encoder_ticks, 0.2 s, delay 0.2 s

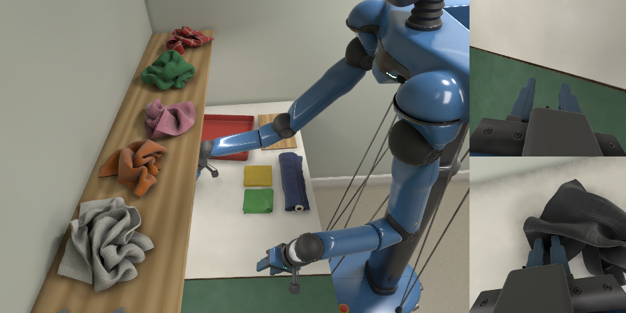R joints -1 36 44 -1 -45 1, 760 -205 781, 58 0 -82, 0 -100 0, 14. L joints 20 -17 125 22 -82 -111, 427 252 847, 52 -21 -83, -85 0 -53, 39. Torso joints 661. Base. Camera 444 809 1855, 6 -73 -68, -100 -1 -8
2036,2462,2546,2039,1538,2064,14,2271,1860,3470,2297,1113,785,39,661,0,0,2048

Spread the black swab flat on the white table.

2034,2465,2532,2033,1549,2075,11,2270,1861,3469,2297,1113,786,39,661,0,0,2048
